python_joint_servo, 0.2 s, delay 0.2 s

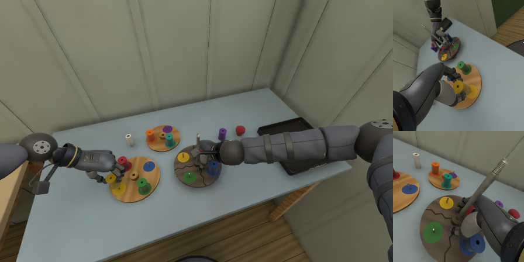R joints 77 32 -110 108 29 -46 98, 495 -5 47, -7 30 -95, 97 23 0, 42, tips 15 18 125, 23 75 126, 7 76 126, -10 41 65, -21 39 60. L joints 51 79 -73 114 106 -48 -57, 401 284 86, 1 0 -100, -24 97 -1, 25, tips 16 -26 124, 24 -66 125, 6 -67 125, -10 -43 56, -22 -42 51. Torso joints 719. Base. Head 0 48. Camera 129 0 629, 67 0 -74, 0 -100 0
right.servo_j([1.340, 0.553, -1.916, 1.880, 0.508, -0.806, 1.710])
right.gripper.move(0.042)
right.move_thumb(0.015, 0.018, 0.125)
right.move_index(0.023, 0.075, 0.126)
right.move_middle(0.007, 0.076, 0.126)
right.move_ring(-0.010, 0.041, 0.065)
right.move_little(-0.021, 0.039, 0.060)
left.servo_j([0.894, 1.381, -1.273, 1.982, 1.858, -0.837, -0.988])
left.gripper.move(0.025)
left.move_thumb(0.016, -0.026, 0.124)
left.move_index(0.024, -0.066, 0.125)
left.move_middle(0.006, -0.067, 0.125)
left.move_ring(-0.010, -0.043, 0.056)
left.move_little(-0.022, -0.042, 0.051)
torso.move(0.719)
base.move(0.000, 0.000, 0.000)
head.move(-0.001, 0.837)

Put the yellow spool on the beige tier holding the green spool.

right.move_little(-0.021, 0.039, 0.059)
left.servo_j([0.874, 1.375, -1.277, 1.964, 1.880, -0.821, -1.020])
left.gripper.move(0.011)
left.move_thumb(0.016, -0.046, 0.118)
left.move_index(0.022, -0.056, 0.122)
left.move_middle(0.006, -0.056, 0.121)
left.move_ring(-0.011, -0.043, 0.055)
left.move_little(-0.022, -0.042, 0.050)
